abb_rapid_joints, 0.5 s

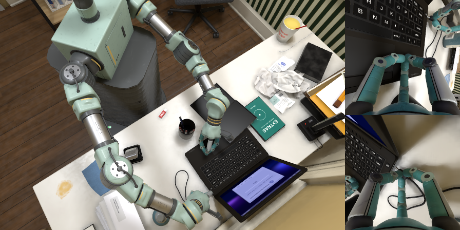R joints 90 50 -115 48 -69 70 -86, 620 -458 28, 25 32 -91, -57 -71 -41, 5, tips 0 -8 143, 11 3 145, -11 4 144. L joints 65 -14 -64 42 -120 65 -59, 581 -262 26, 9 -69 -71, 8 -71 70, 2, tips 0 13 146, 7 2 142, -7 3 143. Torso joints 254. Base. Camera 490 -482 1065, -10 31 -95, 95 30 -1
T_ROB_R: MoveAbsJ [89.8,50.3,-115.0,47.9,-68.6,70.3,-86.1], vmax, fine, tool0;
T_ROB_R: g_MoveTo 4.8;
T_ROB_R: Set_thumb [0.0,-8.4,143.2];
T_ROB_R: Set_index [10.7,3.2,144.6];
T_ROB_R: Set_middle [-10.9,3.9,144.4];
T_ROB_L: MoveAbsJ [65.4,-14.2,-63.6,42.2,-120.0,65.2,-59.4], vmax, fine, tool0;
T_ROB_L: g_MoveTo 2.1;
T_ROB_L: Set_thumb [0.0,12.9,146.3];
T_ROB_L: Set_index [6.7,2.2,142.5];
T_ROB_L: Set_middle [-6.7,2.6,142.8];
Set_torso [254.0];
Set_base [0.0,0.0,0.0];

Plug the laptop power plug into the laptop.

T_ROB_R: MoveAbsJ [89.6,50.0,-115.0,47.4,-68.5,69.9,-85.1], vmax, fine, tool0;
T_ROB_R: g_MoveTo 8.7;
T_ROB_R: Set_thumb [0.0,-8.8,143.4];
T_ROB_R: Set_index [-14.3,0.3,129.6];
T_ROB_R: Set_middle [14.0,0.9,129.4];
T_ROB_L: MoveAbsJ [65.0,-14.9,-63.7,40.4,-119.8,64.9,-60.3], vmax, fine, tool0;
T_ROB_L: g_MoveTo 0.6;
T_ROB_L: Set_thumb [0.0,9.4,144.7];
T_ROB_L: Set_index [5.5,-4.0,144.1];
T_ROB_L: Set_middle [-5.9,-3.7,144.2];
